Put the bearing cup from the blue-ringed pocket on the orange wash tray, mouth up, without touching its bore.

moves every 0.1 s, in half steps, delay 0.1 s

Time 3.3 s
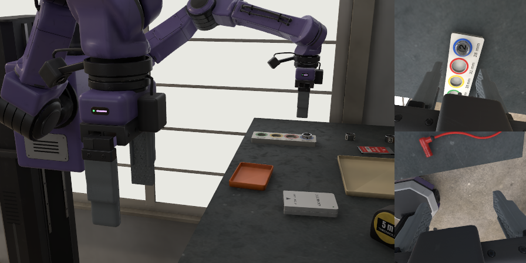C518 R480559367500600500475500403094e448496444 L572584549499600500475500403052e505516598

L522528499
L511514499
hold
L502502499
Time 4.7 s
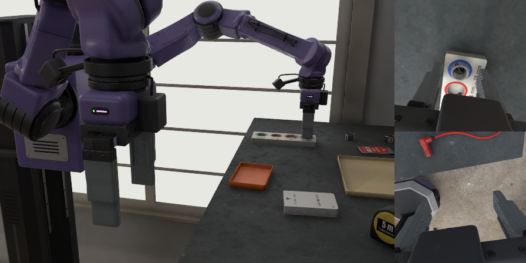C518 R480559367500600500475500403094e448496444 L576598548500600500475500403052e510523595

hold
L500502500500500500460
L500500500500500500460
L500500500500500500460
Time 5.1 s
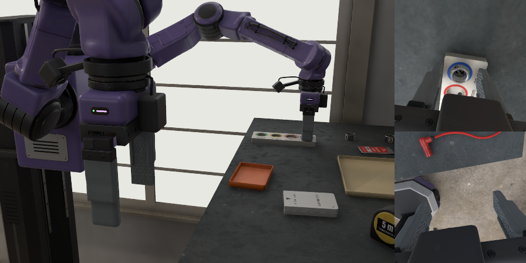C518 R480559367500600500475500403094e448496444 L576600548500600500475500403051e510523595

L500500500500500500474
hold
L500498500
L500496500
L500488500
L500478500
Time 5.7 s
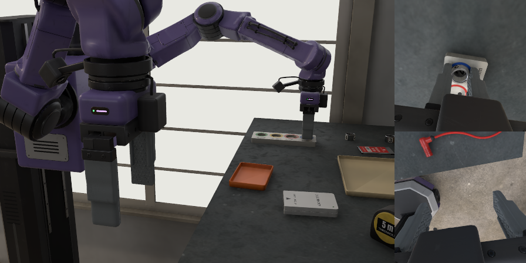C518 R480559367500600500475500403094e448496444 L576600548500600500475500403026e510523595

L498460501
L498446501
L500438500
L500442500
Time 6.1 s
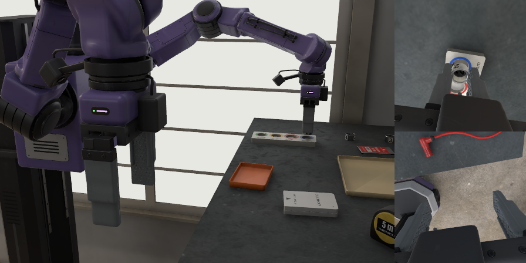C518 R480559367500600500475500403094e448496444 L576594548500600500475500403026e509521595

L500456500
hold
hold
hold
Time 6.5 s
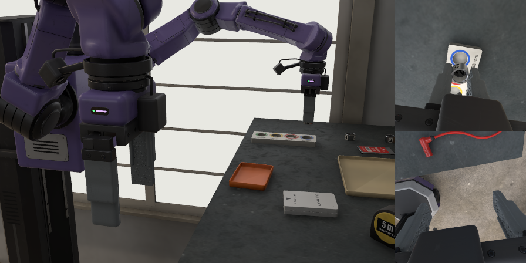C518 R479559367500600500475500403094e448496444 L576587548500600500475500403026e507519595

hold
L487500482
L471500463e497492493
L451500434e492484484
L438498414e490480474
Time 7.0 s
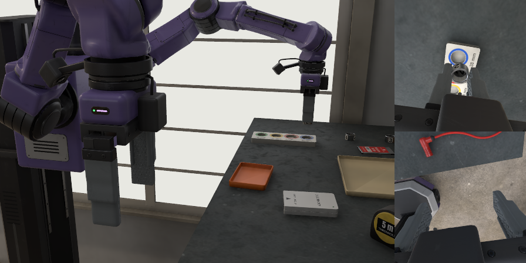C518 R480559367500600500475500403094e448496444 L575587546500600500475500403026e507518594

L425498396e486474460
L415500385e485474450
L409500377e482474442
L405500374e480476434
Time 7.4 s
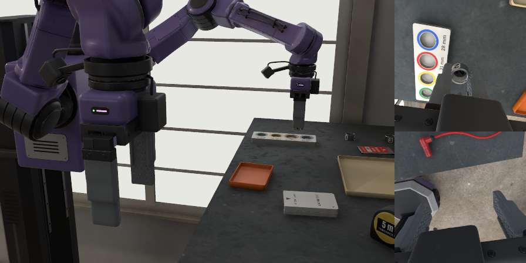C518 R480559367500600500475500403094e448496444 L565587532500600500475500403026e505515589

L405500374e480480430
L405498374e478484424
L406500376e479490422
L409504377
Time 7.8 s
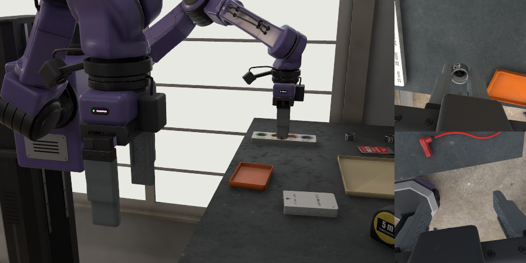C518 R480559367500600500475500403094e448496444 L552587515500600500475500403026e502511578

L415512385
L422522395
L435534413
L448542432
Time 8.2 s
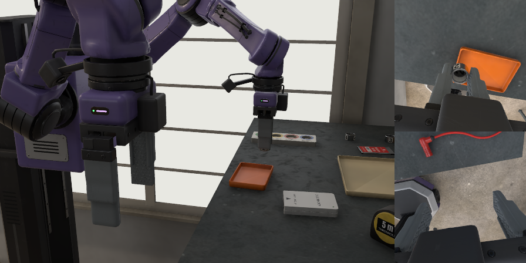C518 R479559367500600500475500403094e448496444 L537588495500600501475501403026e499511566

L464544451
L477540469
L487528482
hold
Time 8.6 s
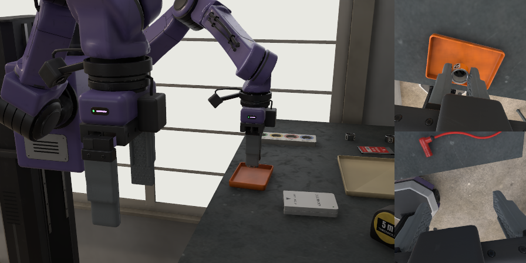C518 R480559367500600500475500403094e448496444 L530595486500600500475500403026e497513558

hold
hold
hold
L500510500e508508503
L500520500
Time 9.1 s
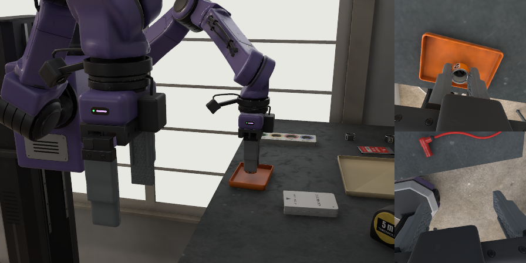C518 R480559367500600500475500403094e448496444 L530597485500600500475500403026e497514557

L500524500
L501522502
hold
hold
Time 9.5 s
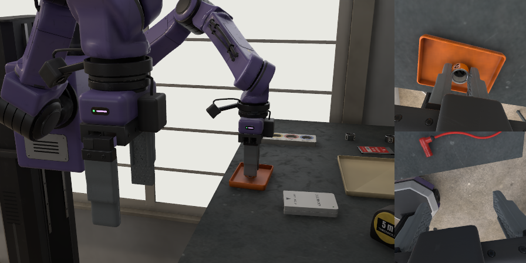C518 R480559367500600500475500403094e448496444 L530600485500600500475500403026e499516557

hold
hold
L500500500
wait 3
L500500500500500500516
hold
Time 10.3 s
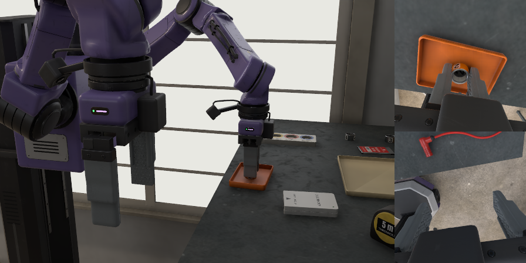C518 R479559367500600500475500403094e448496444 L530600485500600500475500403026e499516557

hold
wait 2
L500488500
L500474500
L500440500
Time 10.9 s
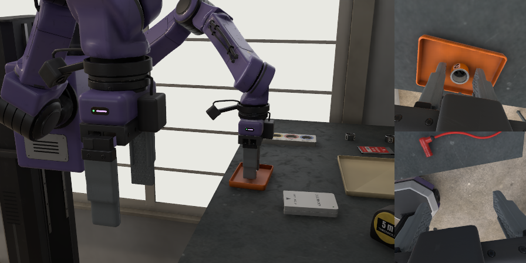C518 R480559367500600500475500403094e448496444 L530600485500600500475500403042e499516557

L500408500
L501388502
L498388501
L498414501e487480510
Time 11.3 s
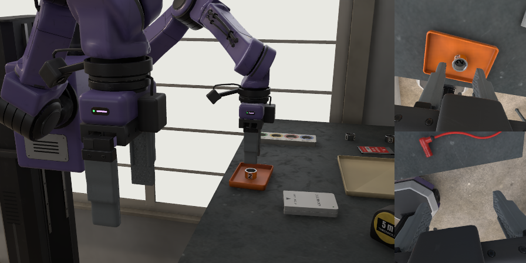C518 R480559367500600500475500403094e448496444 L530589485500600500475500403042e496512558

hold
L501478502
hold
hold
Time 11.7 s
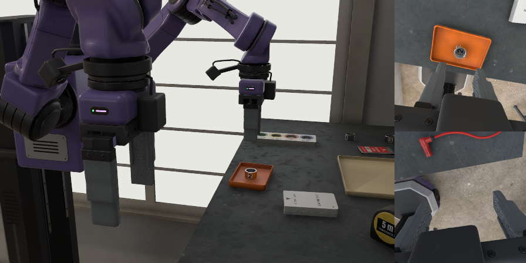C518 R479559367500600500475500403094e448496444 L530579485500600500475500403042e494509560

hold
L500500500
hold
hold
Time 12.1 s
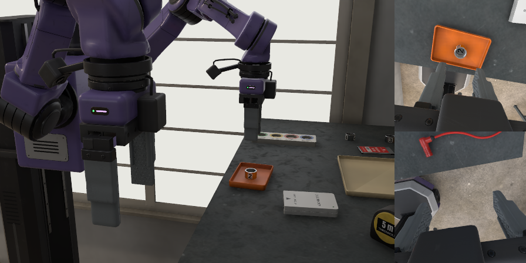C518 R479559367500600500475500403094e448496444 L530578485500600500475500403042e495509560

hold
hold
hold
hold
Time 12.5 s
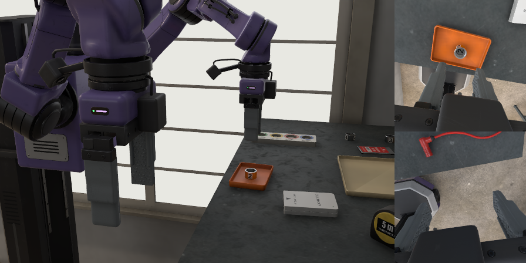C518 R480559367500600500475500403094e448496444 L530578485500600500475500403042e495509560

done
